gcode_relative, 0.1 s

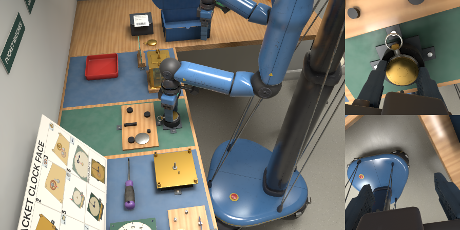R 358 -278 982, 0 0 -100, 0 -100 0, 94. L 402 206 901, 0 0 -100, -7 -100 0, 48. Base. Camera 172 1031 1798, 18 -66 -73, -97 -25 -1

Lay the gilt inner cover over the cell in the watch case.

T2 G91 G1 X0.0 Y0.0 Z0.0 A0.0 B0.1 C0.0 S63.2
